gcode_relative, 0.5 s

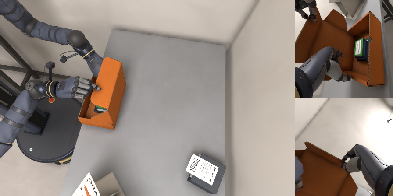R 507 -4 1054, 86 14 -48, 49 0 87, 0, tips 15 40 124, 16 56 126, 6 45 63, -10 43 56, -22 42 51. L 492 124 901, 41 8 -91, -57 80 -18, 47, tips 12 -5 124, 15 -90 125, 6 -43 74, -10 -40 66, -21 -39 60. Base. Camera 739 -309 1732, -5 41 -91, 98 18 2

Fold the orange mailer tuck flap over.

T1 G91 G1 X0.0 Y0.0 Z0.0 A0.0 B0.0 C0.0 S31.6
T1 M100 (thumb) -0.3 -27.8 1.2
T1 M100 (index) -1.7 26.9 0.1
T1 M100 (middle) 0.1 -0.8 6.9
T1 M100 (ring) 0.4 -1.6 5.1
T1 M100 (little) 0.0 -2.1 3.8
T2 G91 G1 X0.0 Y0.0 Z0.0 A0.0 B0.0 C0.0 S45.5
T2 M100 (thumb) -0.5 1.0 0.4
